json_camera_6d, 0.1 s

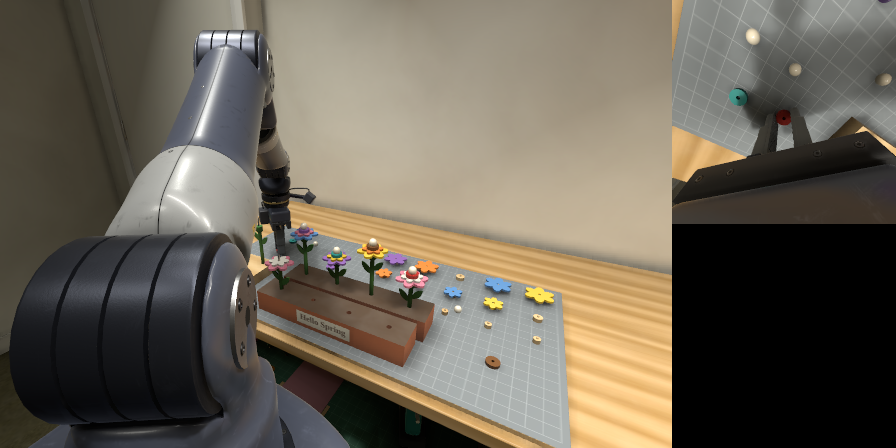R -148 62 876, 1 92 39, 33 37 -87, 21. Base. Camera 421, -1 -92 -39
{"arm": {"position": [-0.148, 0.062, 0.876], "rotation": [0.944, -0.139, 0.301, 0.331, 0.368, -0.869], "gripper": 0.021}, "base": [0.000, 0.000, 0.000]}

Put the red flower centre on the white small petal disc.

{"arm": {"position": [-0.147, 0.049, 0.869], "rotation": [0.942, -0.140, 0.304, 0.335, 0.367, -0.868], "gripper": 0.015}, "base": [0.000, 0.000, 0.000]}
